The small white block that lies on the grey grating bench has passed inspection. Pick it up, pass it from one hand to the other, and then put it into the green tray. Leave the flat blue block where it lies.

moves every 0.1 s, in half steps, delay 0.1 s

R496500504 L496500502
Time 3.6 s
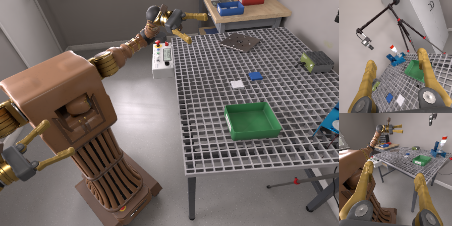C546 R418607336562507578572535440100e305611297 L524582436579507439442542430100e457624528

R496498502 L502504506500498502500
L509512512498496506500
R498498502 L521532521499490512500
L534554530499484520490
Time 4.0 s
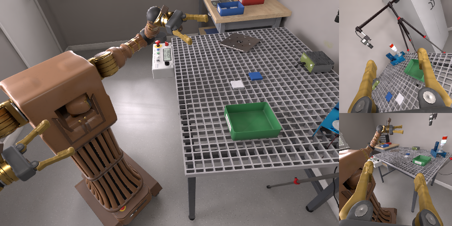C546 R418607336562507578572535440100e305611297 L525583437580509440442540429100e457624528

L546574540499478526500
L555586545498474530500
L559592549498472534500
L559594549498472534500
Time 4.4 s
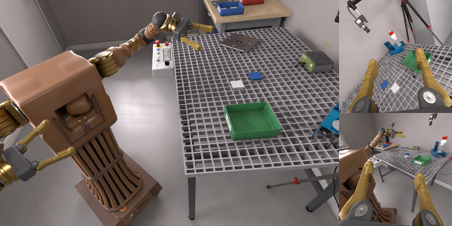C546 R418607336562507578572535440100e305611297 L534596443585521451447531421090e455625529

L559594551498472534500
L559594551498472534500
L557594551498472534500
L557594549498472534500
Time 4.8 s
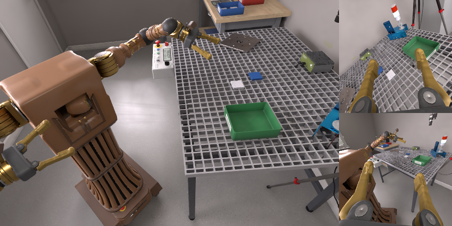C546 R418607336562507578572535440100e305611297 L545614452585539465455519413090e455625529

L557594551498470534500
L557594551498470534500
L557594549500472534500
L557594547500472534500
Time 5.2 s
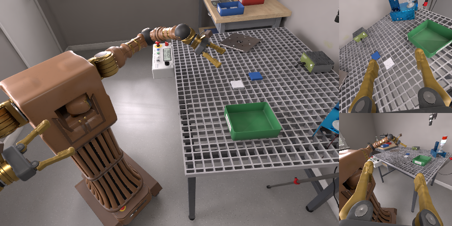C546 R418607336562507578572535439100e305611297 L555631460580556479468510406090e459624527

L555596547498472534500
L555594547498472534500
L555594545498472534500
L554596541498472534500
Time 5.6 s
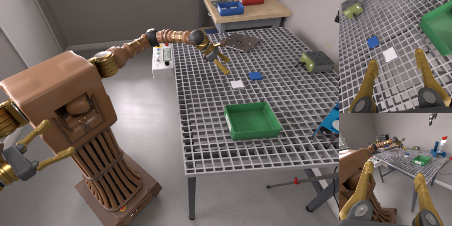C546 R418607336562507578571535439100e305611297 L566648468569572491483503401090e465623522

L552594535498472532500
L548588531500474530500
Re528496492 L537572524499478524500e567510410
L525550515499484518500
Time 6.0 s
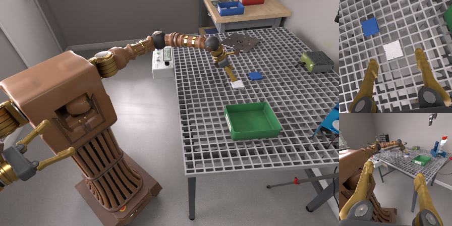C546 R418607336563507578571535439100e305611297 L575665474554584500499501400090e474623512

L512530507
L504512504
hold
L498498500500500500500
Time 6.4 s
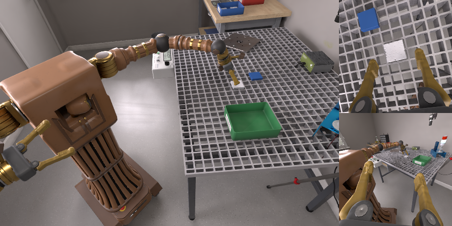C546 R418607336562507578572535440100e305611297 L578670476548588502505500400090e479624506

L496498500
hold
L500504502
L504512504
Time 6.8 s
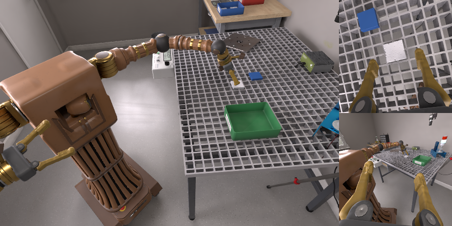C546 R418607336562507578572535440100e305611297 L578670476548588502505500400090e479624505

L514528505
L522542507
L526548507
L524546505
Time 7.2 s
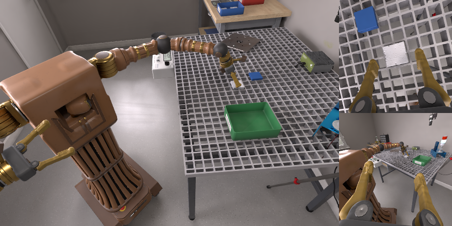C546 R418607336562507578572535440100e305611297 L582675476548588502505500400090e481625503

L516536503
L508522504
L502512502
hold
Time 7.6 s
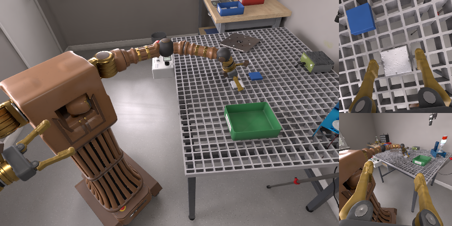C546 R418607336562507578572535440100e305611297 L586682477548588502505500400090e484627498

hold
L494498500500500500460
L494498500500500500460
L494498500500500500460
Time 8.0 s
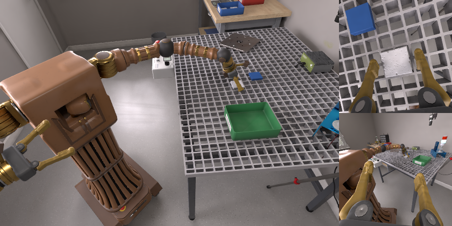C546 R418607336562507578572535440100e305611297 L586682477548588502505500400081e484627497

L494496500500500500460
L494498502500500500490
L494498502500500500490
L494498500500500500490
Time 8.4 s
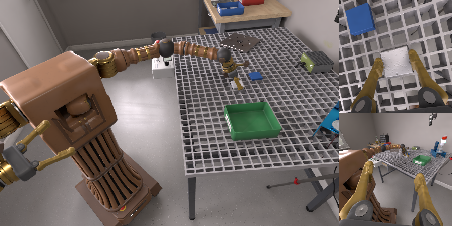C546 R418607336562507578572535440100e305611297 L586682477548588502505500400062e484627497

hold
hold
hold
hold
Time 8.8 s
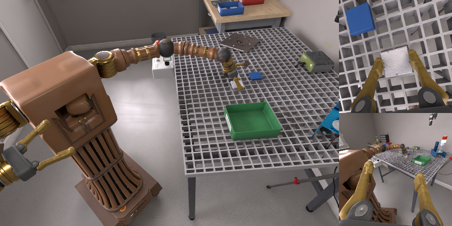C546 R418607336562507578572535440100e305611297 L586682477548588503505500400062e484627497

hold
hold
hold
L494496502
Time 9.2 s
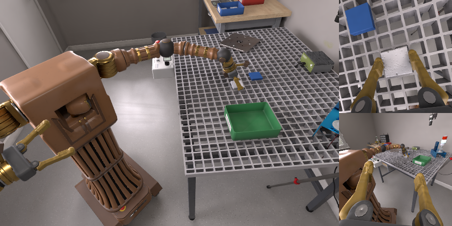C546 R418607336562507578572535440100e305611297 L586682477548588503505500400062e484627497

L492496502
hold
hold
hold
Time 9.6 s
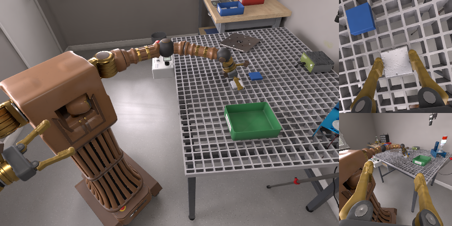C546 R418607336562507578572535440100e305611297 L586682477548588503505500400062e484627497

R506502506502502500500 L492486498
R521506511506504500500 L490470493498500500500
R543514520512508497500 L481446477494500504500
R564520527516510497500 L470430460489500513500
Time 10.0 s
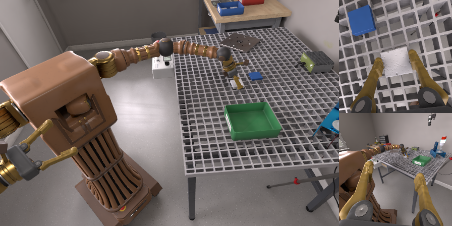C546 R420608337563505577571536439100e306611297 L585679476548588502505500400062e484627498

R580528534520512497500 L454422436481502519500
R590532537524514497489 L443424419475502527500
R594536539526516495500e607564478 L435432407472504532500
R596536539526518495500 L430438398470504534500
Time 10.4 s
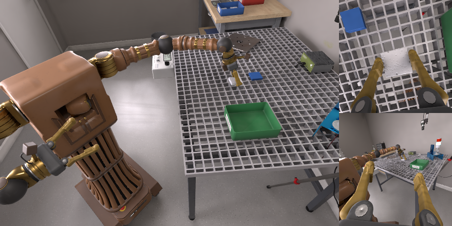C546 R435613343569495573567542439091e317614294 L578666465537592491505489401062e484623498

R596538539526518495500 L428446392470504534500
R596538539526518497500 L426450390470502534500e526492430
R596538539526518497500 L424456390470502536500e530496424
R596538539526518497500 L422460388468504536500
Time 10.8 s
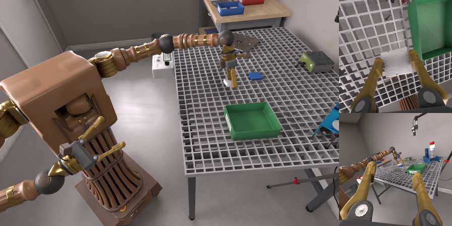C546 R452619349575483564563550440089e335628292 L567657446519595474507472404062e486620493

R596536539526518495500 L422462388468504536500
R596538539528518494500 L424462388468504534500
R596536537528518494500 L424462388468504534500
R596536537526518497500 L424462386468504534500
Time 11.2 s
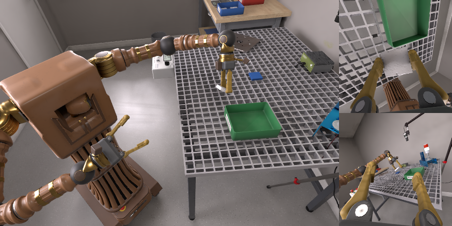C546 R470626356580471553559557443089e352650299 L554650426499590457512457411062e488619488

R596534537526518497500 L424462388468504536500
R598534539526518497500 L424462388468502536500
R600530539526518495500 L424460388468502534500
R598526539526518497500 L424460388468502534500
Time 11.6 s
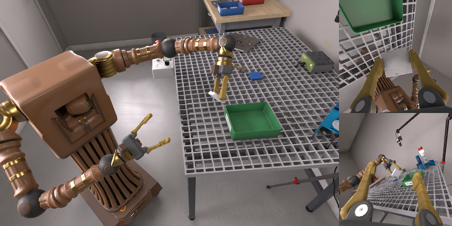C546 R487632362584462540555565447089e368669316 L542643406481578441521444420062e489620483

R592518537524516497500 L424458390468504534500e516520425
R582510532522514497500 L426456392468504534500e516524421
R559502525516510497500 L430456398470502532500e514522421
R537498516510508499500 L437458409474502529500e510520425
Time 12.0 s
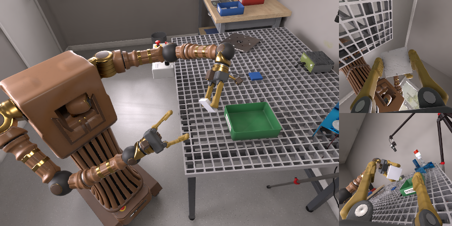C546 R504635368585456527552570451089e381677338 L529636387465561429531436430062e491623477

R517496509 L450464431479502523500e508516429
L463474454485502517500
L481484477490500509500
hold
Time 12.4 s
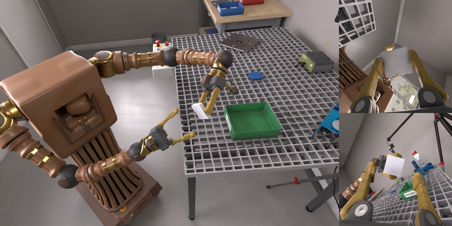C546 R507635369586455523551572452089e386677345 L522630374457547423539433437062e492625471

L494496500
hold
hold
hold
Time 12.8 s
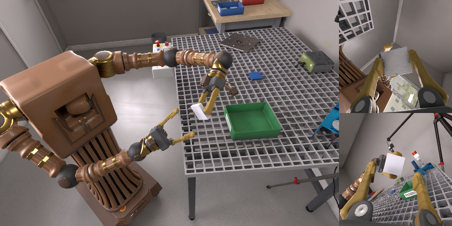C546 R508635369586455523551572452089e386677345 L521630374457546422540432438062e492626471

hold
R494498506
R492496506
hold
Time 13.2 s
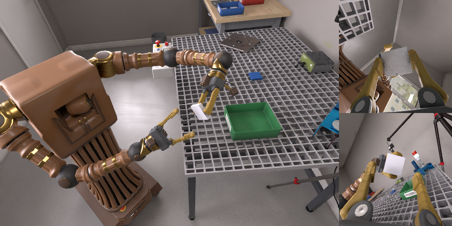C546 R507635369586455523551572452089e386677345 L522630374457546422540432438062e492626471

hold
hold
hold
R496498506
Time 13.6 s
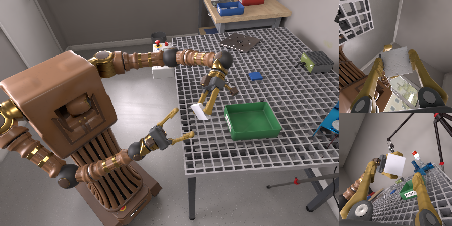C546 R507635369586455523551572452089e385677345 L522630374457546422540432438062e492626471

Re513478485
Re513472477
R496498504e512468469
Re514466467
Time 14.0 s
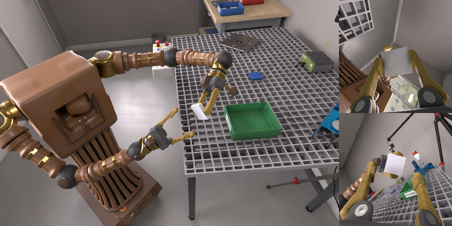C546 R507635369586455523551572452089e386677344 L522630374457546422540432438062e492626471

R494498506e514462463
R494498508502498500500e514458461
Re516452457
R494498506e515446453
